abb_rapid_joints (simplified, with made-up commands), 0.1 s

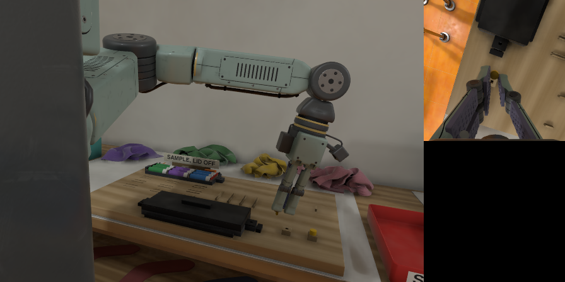R joints -19 108 91 102 71 98 -7, 629 -223 87, -5 21 -98, 97 24 0, 11. Torso joints 618. Base. Camera 66 -214 316, 95 25 -20, 26 -96 5
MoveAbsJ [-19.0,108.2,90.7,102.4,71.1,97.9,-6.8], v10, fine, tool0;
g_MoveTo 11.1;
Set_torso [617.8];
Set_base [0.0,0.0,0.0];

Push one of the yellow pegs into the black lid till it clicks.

MoveAbsJ [-25.1,108.6,90.3,105.6,69.9,97.3,-10.6], v300, fine, tool0;
g_MoveTo 6.3;
Set_base [0.1,0.0,0.0];
